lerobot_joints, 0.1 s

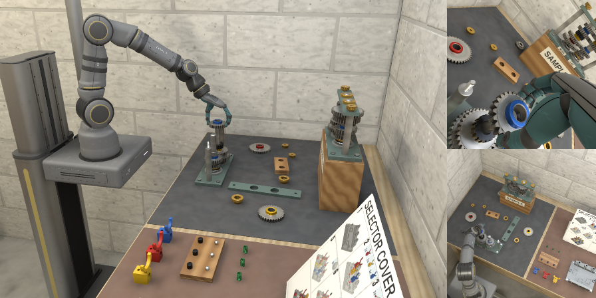R joints -47 2 -18 122 -38 28 60, 444 170 1000, 0 0 -100, 100 0 0, 54, tips 13 6 105, 20 73 105, 6 72 105. Torso joints 555. Base. Camera 730 -1092 1478, -19 89 -41, 98 20 0
{"j1.pos": -46.9, "j2.pos": 2.3, "j3.pos": -17.7, "j4.pos": 122.4, "j5.pos": -38.4, "j6.pos": 27.6, "j7.pos": 59.5, "grip.pos": 67, "thumb_x.pos": 12.8, "thumb_y.pos": 5.9, "thumb_z.pos": 104.8, "index_x.pos": 20.1, "index_y.pos": 72.7, "index_z.pos": 105.4, "middle_x.pos": 5.5, "middle_y.pos": 72.3, "middle_z.pos": 105.3, "t1.pos": 555.3, "forward.pos": 0.0, "left.pos": 0.0, "turn_left.pos": 0.0}

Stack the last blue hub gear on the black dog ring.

{"j1.pos": -46.7, "j2.pos": 3.2, "j3.pos": -17.9, "j4.pos": 123.2, "j5.pos": -39.6, "j6.pos": 26.1, "j7.pos": 60.9, "grip.pos": 49, "thumb_x.pos": 15.4, "thumb_y.pos": 39.7, "thumb_z.pos": 97.6, "index_x.pos": 18.2, "index_y.pos": 54.0, "index_z.pos": 103.1, "middle_x.pos": 5.3, "middle_y.pos": 55.8, "middle_z.pos": 102.1, "t1.pos": 555.3, "forward.pos": 0.0, "left.pos": 0.0, "turn_left.pos": 0.0}
